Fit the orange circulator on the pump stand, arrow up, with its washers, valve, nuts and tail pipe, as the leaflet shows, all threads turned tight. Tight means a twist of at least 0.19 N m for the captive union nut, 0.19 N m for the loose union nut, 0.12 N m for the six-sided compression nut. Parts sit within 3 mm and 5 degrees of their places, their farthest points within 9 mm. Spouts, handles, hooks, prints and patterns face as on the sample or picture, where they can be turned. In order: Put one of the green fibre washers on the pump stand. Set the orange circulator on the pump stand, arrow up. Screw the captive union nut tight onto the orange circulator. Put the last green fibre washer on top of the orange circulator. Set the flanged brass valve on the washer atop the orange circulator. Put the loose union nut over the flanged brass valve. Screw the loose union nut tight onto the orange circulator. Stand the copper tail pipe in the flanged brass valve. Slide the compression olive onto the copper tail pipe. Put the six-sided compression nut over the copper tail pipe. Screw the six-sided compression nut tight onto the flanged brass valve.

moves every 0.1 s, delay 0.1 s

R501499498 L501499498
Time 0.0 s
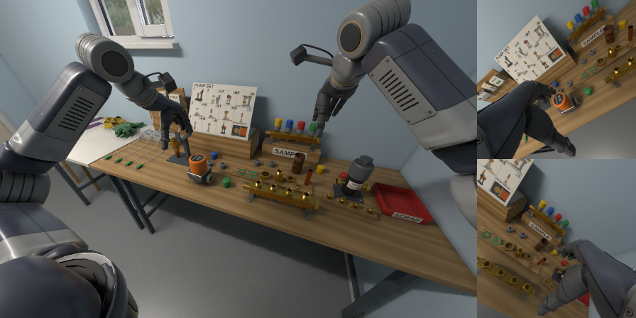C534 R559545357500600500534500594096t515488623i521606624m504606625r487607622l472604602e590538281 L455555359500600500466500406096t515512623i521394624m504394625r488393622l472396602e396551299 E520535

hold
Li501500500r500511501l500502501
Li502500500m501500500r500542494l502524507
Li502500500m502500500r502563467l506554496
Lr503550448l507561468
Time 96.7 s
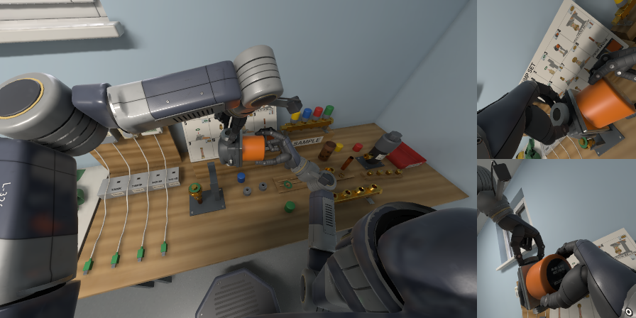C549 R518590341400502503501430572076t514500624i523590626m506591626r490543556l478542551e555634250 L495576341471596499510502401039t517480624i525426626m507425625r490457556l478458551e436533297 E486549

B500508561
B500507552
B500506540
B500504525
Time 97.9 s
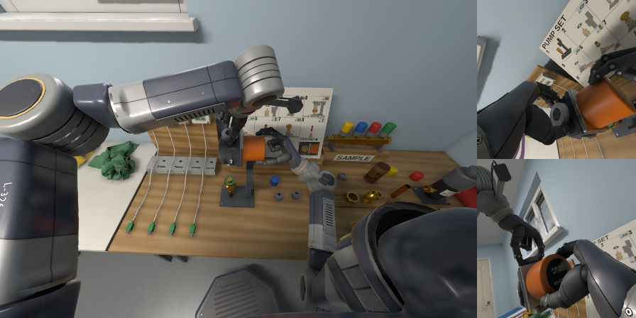C548 R519590341400502503501430572076t514500624i523590626m506591626r490543556l478542551e554634250 L495576341471596499510502401039t517480624i525426626m507425625r490457556l478458551e436533297 E486549

R494530497 L496528496
R495530497 L497527497e496513503
R497529497 L498527497e497512503
R499526497 L500523496e499512503
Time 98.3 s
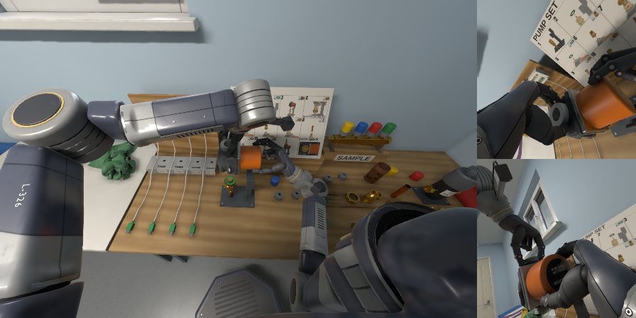C548 R517605340400501503502430572076t514500624i523590626m506591625r490543556l478542551e546634248 L493590341470596498511502401039t515479624i525426626m507425625r490457556l478458551e434541299 E486549

R499520497500500500500 L501517496e499509502
R499513497 L500511496e499506501
R499510497 L500507497t501463486e500505501
R499509497 L500506497e501505501
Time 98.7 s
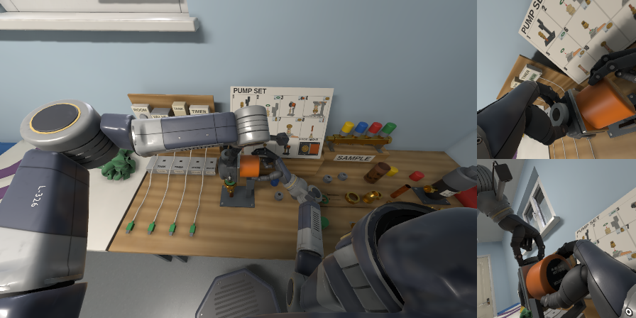C548 R517613340400501503502430572076t514499624i523590626m506590625r490543556l478542551e545634248 L493599340470596499511502401039t515479624i525426626m507425625r490457556l478458551e434544300 E486549

R499504497 L500502497e501504501
hold
L500495497500501500500
hold
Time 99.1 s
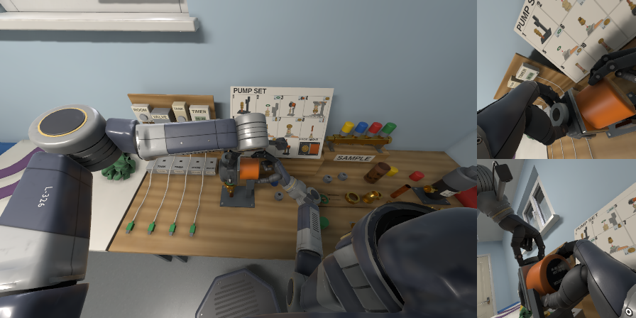C548 R517616340400501503502430572076t514499624i523590626m506590625r490543556l478542551e545634248 L493602340470595498510501401039t516479624i525426626m507425625r490457556l478458551e434546300 E486549

R499498498
R500501498 L501498498
R501503498 L502501498
R500504498 L501502498
R499505498 L501502497
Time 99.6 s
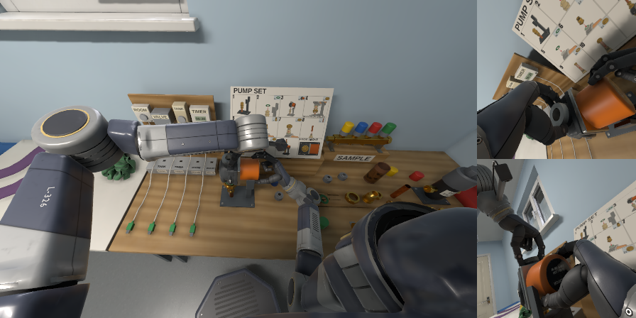C548 R517618340400501503502430572076t514499624i523590626m506590625r490543556l478542551e546634248 L494603340470595498510501401039t516479624i525426626m507425625r490457556l478458551e434547300 E486549

R499506498 L501503497e500500500
R499505498 L500503498e501500500
R499505498 L500503498e500502500
R499505498 L501502498e502504501
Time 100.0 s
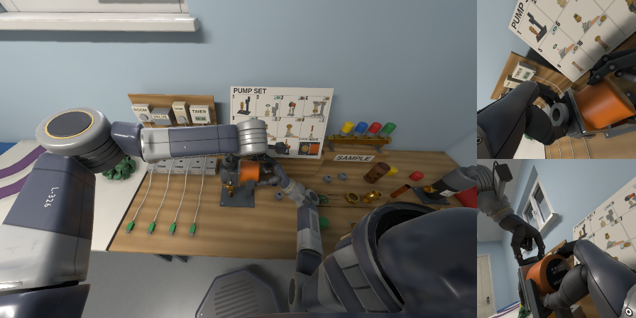C548 R517621340400500503502430572076t514499624i523590626m506590625r490543556l478542551e547634248 L494606341470595498510501401039t516479624i525426626m507425625r490457556l478458551e435548301 E486549

Rt505544495i499483500m500484499 L501502497e501503501
R500502499 Le500501500
Rt504541495i498481500m500481498
hold
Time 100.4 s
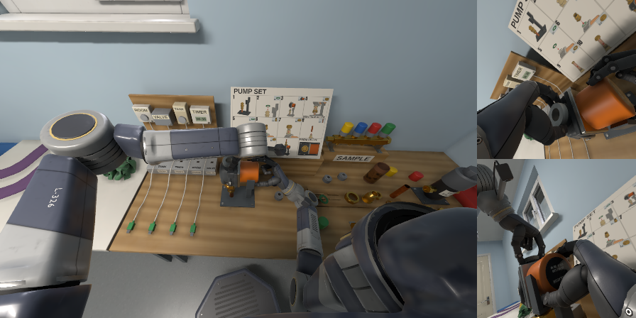C548 R517622341400500503502430571076t516502625i524593625m506593626r490543556l478542551e548634249 L494607341470595499510502401039t514479624i524426625m506425625r490457556l478458551e435548302 E486549

R500502499t502530498i498484501m500485499 L500504498t502471491i497516496m500515495
R499501499t500510500i499495500m500495500 L500502497500500500500t500490498i499505499m500505499
R499499499500500500500t500499500i500501500m500501500 L499501497t500501500i500499500m500499500
Rt500498500i500502500m500502500 L499501497499500499500t500502500i501498500m500498500
